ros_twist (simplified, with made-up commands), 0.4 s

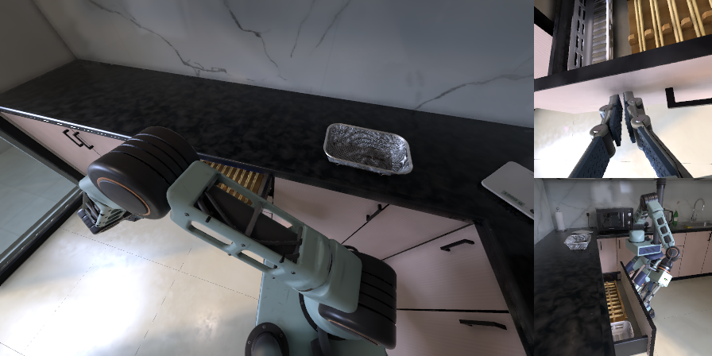R 287 625 723, 62 18 -76, 2 -98 -21, 6. Base. Camera -8 145 1349, 58 8 -81, 14 -99 0

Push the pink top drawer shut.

twist: {linear: {x: 0.183, y: -0.027, z: -0.002}, angular: {x: 0.03, y: -0.17, z: 0.02}}
gripper: {position: 0.008}
cmd_vel: {linear: {x: 0.000, y: 0.000}, angular: {z: 0.000}}
